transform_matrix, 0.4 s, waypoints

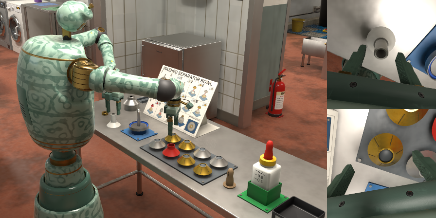R 495 -201 70, 0 1 -100, -69 -72 0, 110. L 318 121 72, 1 -1 -100, 50 -87 1, 56. Base. Camera -401 -1679 873, 46 80 -38, 87 -49 1
right matrix: 0.720 -0.694 0.000 0.495 -0.694 -0.720 0.006 -0.201 -0.004 -0.005 -1.000 0.070; gripper: 0.110
left matrix: 0.867 0.498 0.007 0.318 0.498 -0.867 -0.006 0.121 0.003 0.009 -1.000 0.072; gripper: 0.056
base: 0.000 0.000 0.000

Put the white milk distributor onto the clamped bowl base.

right matrix: 0.720 -0.694 0.000 0.496 -0.694 -0.720 0.006 -0.201 -0.005 -0.004 -1.000 0.069
left matrix: 0.867 0.498 0.007 0.316 0.499 -0.867 -0.006 0.122 0.003 0.009 -1.000 0.041
base: 0.000 0.000 -0.001
